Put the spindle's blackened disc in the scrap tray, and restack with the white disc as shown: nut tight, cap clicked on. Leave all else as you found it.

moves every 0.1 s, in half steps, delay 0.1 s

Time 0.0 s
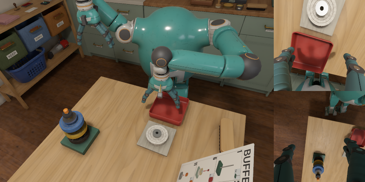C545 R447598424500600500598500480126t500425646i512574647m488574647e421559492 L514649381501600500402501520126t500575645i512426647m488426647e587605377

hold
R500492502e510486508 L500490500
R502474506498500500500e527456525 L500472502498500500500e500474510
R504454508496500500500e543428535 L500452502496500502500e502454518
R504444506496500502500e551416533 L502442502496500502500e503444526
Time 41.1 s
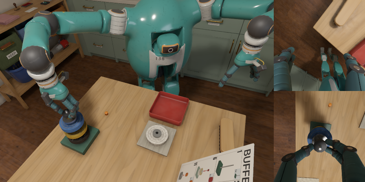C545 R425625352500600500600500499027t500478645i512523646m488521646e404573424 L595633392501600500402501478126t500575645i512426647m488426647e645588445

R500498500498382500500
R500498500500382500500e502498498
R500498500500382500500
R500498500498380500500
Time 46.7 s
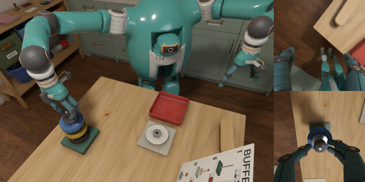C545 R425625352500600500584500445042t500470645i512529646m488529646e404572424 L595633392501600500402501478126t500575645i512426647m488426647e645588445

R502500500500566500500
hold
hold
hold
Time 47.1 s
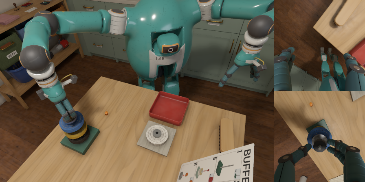C545 R426625352500600500564500424042t500470645i512529646m488529646e404572424 L595633392501600500402501478126t500575645i512426647m488426647e645588445

R500500500500496500500t500508500i500492500m500493500
R498500502500488500500t500512500i500489500m500489500
R498500500500468500500t500512500i500489500m500489500
R500500500498442500500t500500499i500501500m500501500e500494502
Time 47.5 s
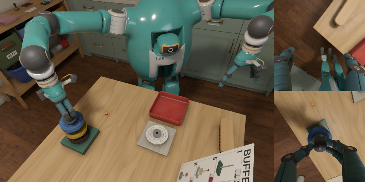C545 R425624353500600500573500432028t500477646i512523647m488522647e404573424 L595633392501600500402501478126t500575645i512426647m488426647e645588445

R500500500498416500500t500503498i500497498m500500499
R500500500500394500500t500508496i500494497m500497498
R500498498500384500500
R500498498500382500500t500508497i500493498m500494498
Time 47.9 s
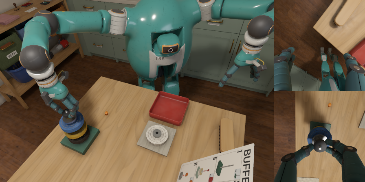C545 R425625352500600500600500499027t500478645i512523646m488522646e404573424 L595633392501600500402501478126t500575645i512426647m488426647e645588445

R500496498498382500500t500509497i500493498m500494498
R500496498498382500500
R500496500498380500500t500510497i500491498m500492498e502496498
R502496500500380500500
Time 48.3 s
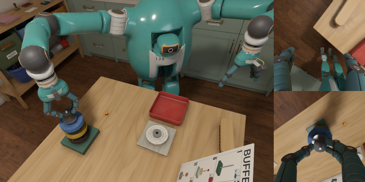C545 R426624352500600500563500577027t500479645i512522646m488522646e404573423 L595633392501600500402501478126t500575645i512426647m488426647e645588445

R502496500500382500500
R502498500500382500500
R502496500498382498500
R500496500498382498500
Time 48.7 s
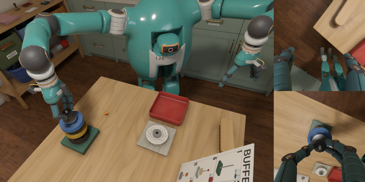C545 R426624352500600500480500598026t500479645i512522646m488522646e404574423 L595633392501600500402501478126t500575645i512426647m488426647e645588445

R500496502498380500500
R500496502500380500500e502494500
R500498502500380500500
R500496502498380500500
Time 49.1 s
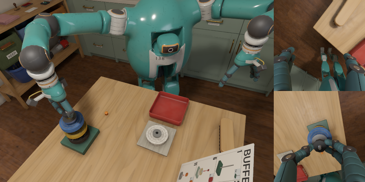C545 R426624352500600501411500546026t500478645i512522646m488522646e404574423 L595634392501600500402501478126t500575645i512426647m488426647e645588445

R500496502498382500500
R500498502500382500500
R500498502500382500500
R500498502500380498500
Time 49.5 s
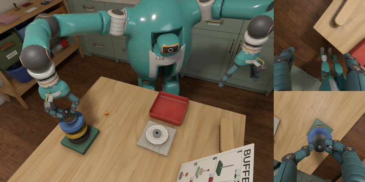C545 R426624352500600500408500460026t500478645i512521646m488522646e404575423 L595633392501600500402501478126t500575645i512426647m488426647e645588445

R498500502500380500500
R498500500500380500500e500498502
R498500500500380500500
R500500500500382498500
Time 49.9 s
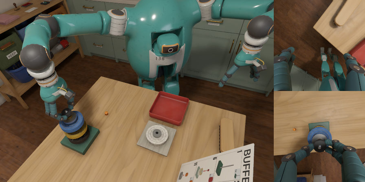C545 R426624353499600500475500403026t500478645i512521646m488522646e404575423 L595633392501600500402501478126t500575645i512426647m488426647e645588445

R498502502500408500500
R500500500500456500500
R500498500
R500500500500498500500
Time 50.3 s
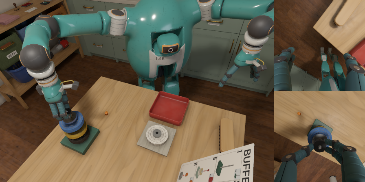C545 R426624353500600501516501401026t500478645i512521646m488522646e403576423 L595633392501600500402501478126t500575645i512426647m488426647e645588445

hold
R500500500
R500498500
R500494500
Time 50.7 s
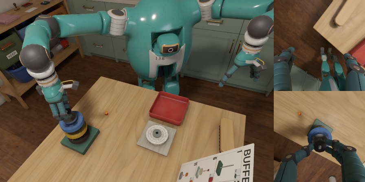C545 R426624353499600501517501401026t500478645i512521646m488522646e403576423 L595633392501600500402501478126t500575645i512426647m488426647e645588445

R500494500
R500496500
hold
hold
hold
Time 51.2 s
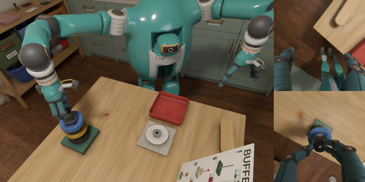C545 R426623353499600500517501401026t500478645i512521646m488522646e404576423 L595633392501600500402501478126t500575645i512426647m488426647e645588445

R500474500500510500500
R504450498500522500500
R524452489500554500500
R549468475500586500500e533486467
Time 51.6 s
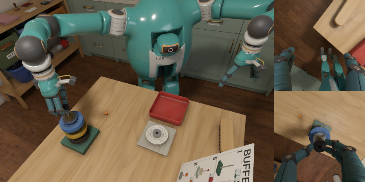C545 R428615352500600500495500400026t500478645i512521646m488522646e406574421 L595633392501600500402501478126t500575645i512426647m488426647e645588445

R563484467502598500500e541488461
R567494466502602500500e545492457
R569500466500604502500
R569504466500602502500
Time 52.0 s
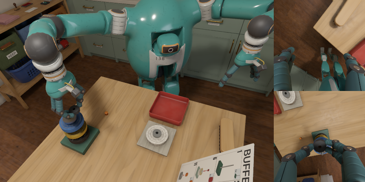C545 R442613344500600501428500431026t500478645i512521646m488522646e416572411 L595633392501600500402501478126t500575645i512426647m488426647e645588445

R567506466500602500500
R567512466500604500500
R563526467500602500500
R559536471500602500500
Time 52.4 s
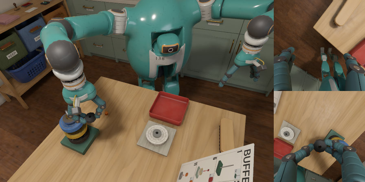C545 R456616337500600501400500500026t500478645i512521646m488522646e426573403 L595633392501600500402501478126t500575645i512426647m488426647e645588445

R549550475500604500500
R538560481500604502500e524514483
R524568487500602502500
R516572492500602500500
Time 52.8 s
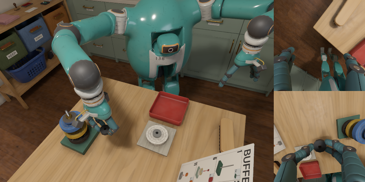C545 R465629332500600500429499570026t500478645i512521646m488522646e432577399 L595633392501600500402501478126t500575645i512426647m488426647e645588445

R508576496500604500500
R504576498500602500500
R500576500500602500500
R500576502500604500500
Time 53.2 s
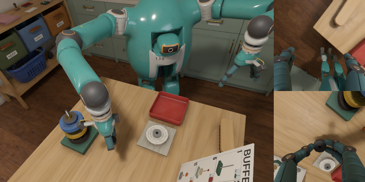C545 R466646332500600500498500600026t500478645i512521646m488522646e431583398 L595633392501600500402501478126t500575645i512426647m488426647e645588445

R500576500500604500500
R500574500502600500500
R500566500502582500500e506520494
R500554500500560500500
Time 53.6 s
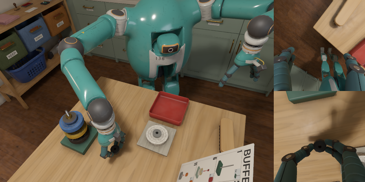C545 R466661332500600501564499577026t500478645i512521646m488522646e432589396 L595633392501600500402501478126t500575645i512426647m488426647e645588445

R500530500500534500500
R498510500
hold
hold
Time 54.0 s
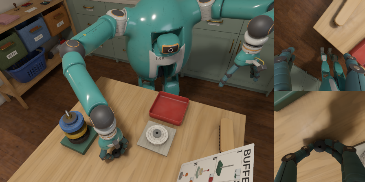C545 R466666332500600501574499567026t500478645i512521646m488522646e432590396 L595633392501600500402501478126t500575645i512426647m488426647e645588445

R500500500
R500504500
R500508500
R500508500
R500508500
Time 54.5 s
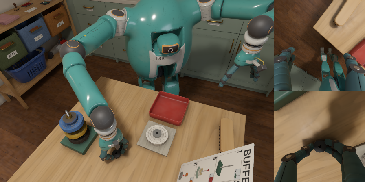C545 R466667332500600501574499567026t500478645i512521646m488522646e432591396 L595633392501600500402501478126t500575645i512426647m488426647e645588445

R500510500
R500500500
hold
hold
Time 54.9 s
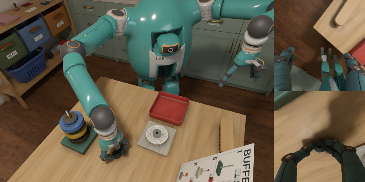C545 R466667332500600501574499567026t500478645i512522646m488522646e432591396 L595634392501600500402501478126t500575645i512426647m488426647e645588445

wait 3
Rt500507498i500493498m500494498
Rt500503499i500497499m500498499
Rt500499500i500501500m500501500
Rt500498500i500502500m500502500
R500496500t500497500i500503500m500503500
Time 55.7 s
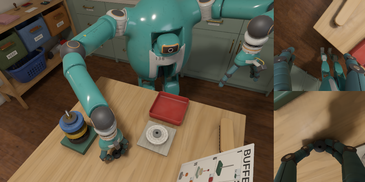C545 R466667332500600501574499567029t500477645i512523646m488523646e432591396 L595633392501600500402501478126t500575645i512426647m488426647e645588445

R500488500t500496500i500504500m500504500
R500466500t500488500i500512500m500512500
R500444500500502500500t500481500i500519500m500519500
R500420500500506500500t500475500i500524500m500525500
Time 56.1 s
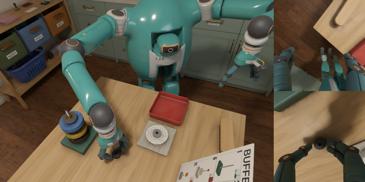C545 R466660332500600500575499566051t500466645i512534646m488534646e432588397 L595633392501600500402501478126t500575645i512426647m488426647e645588445

R500406500500508500500t500476500i500524500m500524500
R500398500500508500500m500516500
R500398502500508500500
R496398504500508500500t500497500
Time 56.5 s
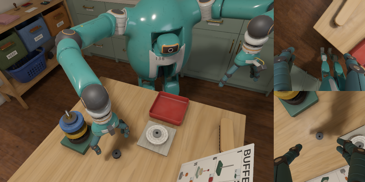C545 R466638332500600500579500562097t500443645i512556647m488556647e432579398 L595633392501600500402501478126t500575645i512426647m488426647e645588445

R488400506500508502500
R470408513502508502500
R451418523502508500500
R433438532500508500500
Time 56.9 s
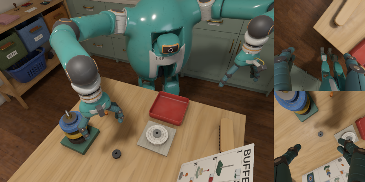C545 R460618335500600500582500557099t500442645i512557647m488557647e429571402 L595633392501600500402501478126t500575645i512426647m488426647e645588445

R421458540500508500500
R413478544500508500500
R409492546502508500500
R407500546502508500500
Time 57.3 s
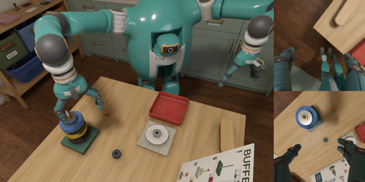C545 R441612344500600500586500551099t500441645i512557647m488557647e416569413 L595633392501600500402501478126t500575645i512426647m488426647e645588445

R413502544500508500500e447496555
R431514534500508500500
R458522521
R480520510502502502500
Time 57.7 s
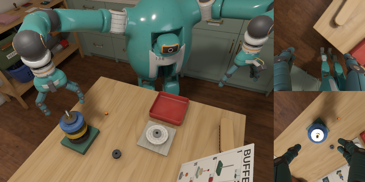C545 R426615352501600500588500547099t500441645i512557647m488557647e406569423 L595633392501600500402501478126t500575645i512426647m488426647e645588445

R494506502
hold
hold
hold
hold
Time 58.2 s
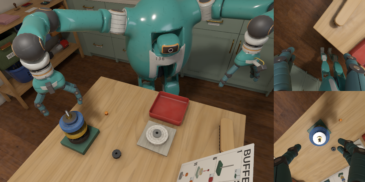C545 R426616352500600501588500547099t500441645i512557647m488557647e406569423 L595633392501600500402501478126t500575645i512426647m488426647e645588445

hold
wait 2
R500532500
R500564498
R498580498
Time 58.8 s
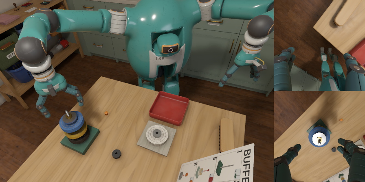C545 R426623352500600501588500547099t500441645i512557647m488557647e405571423 L595633392501600500402501478126t500575645i512426647m488426647e645588445

R500580500
R500562500
R500542500
R500520500
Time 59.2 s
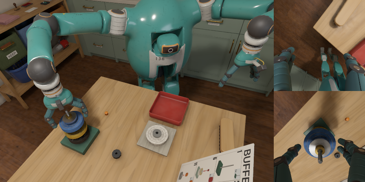C545 R426636352500600501588500547099t500441645i512557647m488557647e404575423 L595633392501600500402501478126t500575645i512426647m488426647e645588445

R500506500
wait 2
Rt500511500i500491500m500491500
Rt500514500i500488500m500488500
Ri500488500m500488500
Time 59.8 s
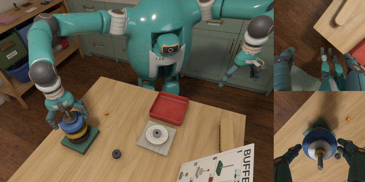C545 R426637352500600501588500547085t500449646i512551646m488551647e404575423 L595633392501600500402501478126t500575645i512426647m488426647e645588445

Rt500498500i500499500m500500501
R500500500t500498500i500498500m500498500
Rt500503500i500495500m500496500
R500500500500498500500m500495500
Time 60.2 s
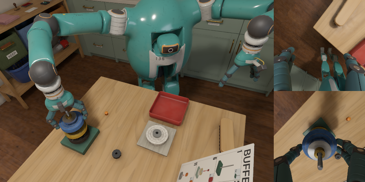C545 R426637352500600501588500547085t500448646i512550646m488549647e404575423 L595633392501600500402501478126t500575645i512426647m488426647e645588445

Rt500507500i500492500m500493500
Rm500493500
hold
R500496500
R498474500
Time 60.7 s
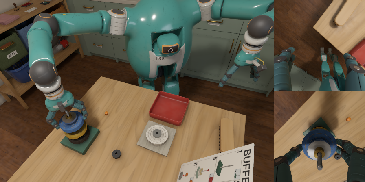C545 R426637352500600501588500548083t500449645i512549646m488548647e404575423 L595633392501600500402501478126t500575645i512426647m488426647e645588445

R498448500
R500430500
R500424500
R504424502500498500500
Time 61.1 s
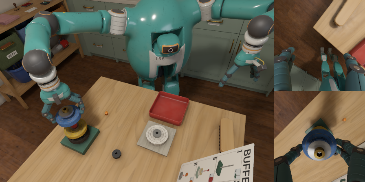C545 R426624352500600500588500548083t500449645i512549646m488548647e404572423 L595633392501600500402501478126t500575645i512426647m488426647e645588445

R516428504500496500500
R550450515500490500500e512480494
R583476526500486500500e510484496
R599492530500484500500e512490490
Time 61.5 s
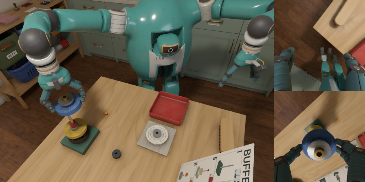C545 R436613355500600500585500553083t500448645i512548646m488548647e407568423 L595633392501600500402501478126t500575645i512426647m488426647e645588445

R601500530500484500500e516492484
R599510530500484500500e518492482
R595522530500484500500e520494480
R585544528500484498500
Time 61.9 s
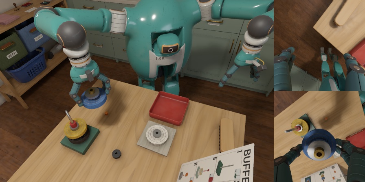C545 R458615362499600500577501563083t500448645i512548646m488548647e411567419 L595634392501600500402501478126t500575645i512426647m488426647e645588445

R570564522500486498500
R548586515502486498500
R528596509500484498500
R512600502500484500500
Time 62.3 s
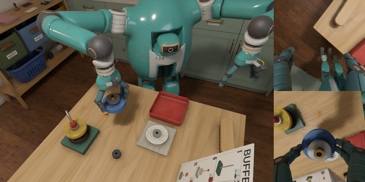C545 R469633365500600500570500572083t500448645i512548646m488548647e413571414 L595634392501600500402501478126t500575645i512426647m488426647e645588445

R504602500500484500500e502528486
R500604500500484498500e502530486
R500602500500486498500e502534486
R500586500498488500500
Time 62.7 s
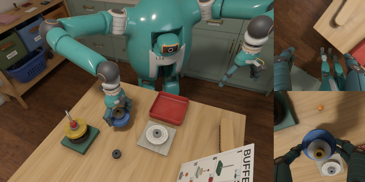C545 R469656365500600501561499579083t500448645i512548646m488548647e413578411 L595634392501600500402501478126t500575645i512426647m488426647e645588445

R500564500498492500500
R500538502500496500500
R500512500
hold
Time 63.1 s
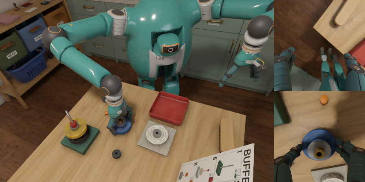C545 R470665365500600500557500582083t500448645i512548646m488548647e414582409 L595633392501600500402501478126t500575645i512426647m488426647e645588445

hold
hold
R500502500
R502506500
R502508500
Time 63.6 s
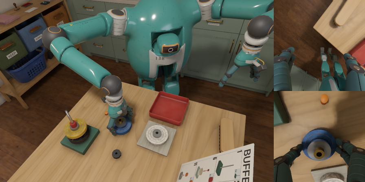C545 R470666365500600500557500582083t500448645i512548646m488548647e414582409 L595633392501600500402501478126t500575645i512426647m488426647e645588445

R500510500
R498510500
R500498500
hold
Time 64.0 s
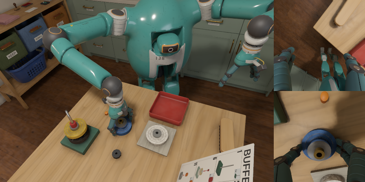C545 R470667365500600500557500582083t500448645i512548646m488548647e414583409 L595633392501600500402501478126t500575645i512426647m488426647e645588445

hold
hold
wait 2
R498500502t500506500i500495500m500496500
Rt500502500i500498500m500498500
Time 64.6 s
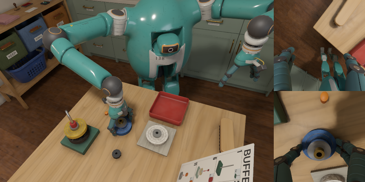C545 R470667365500600500558500582083t500448645i512548646m488548647e414583409 L595633392501600500402501478126t500575645i512426647m488426647e645588445

R500500500500498500500t500499500i500501500m500501500
R500500500t500498500i500502500m500502500
R500496500t500497500i500503500m500504500
R500488500t500496500i500504500m500505500
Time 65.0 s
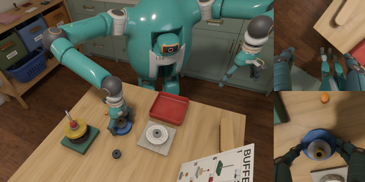C545 R470667365500600500557500582086t500446645i512550646m488549647e414583409 L595633392501600500402501478126t500575645i512426647m488426647e645588445

R500466500500502500500t500494500i500508500m500508500
R500444500t500496500
R500422500498504498500t500498500i500504500
R500406502498510496500
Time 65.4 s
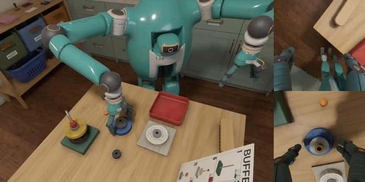C545 R470657365500600499558500582099t500441645i512557646m488557647e413579412 L595633392501600500402501478126t500575645i512426647m488426647e645588445

R500398502496514494500
R498398500494516494500
R492400500494516494500
R484402498496516492500e487466530
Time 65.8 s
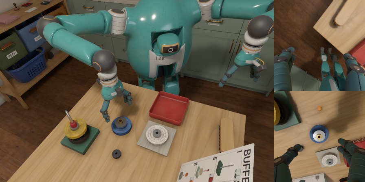C545 R469635365504600495566501575099t500441645i512557646m488557647e409572417 L595633392501600500402501478126t500575645i512426647m488426647e645588445

R464410491496518492500e483476532
R444420485494518494500e477486535
R424444480494518496500e473492539
R413464476492518496500
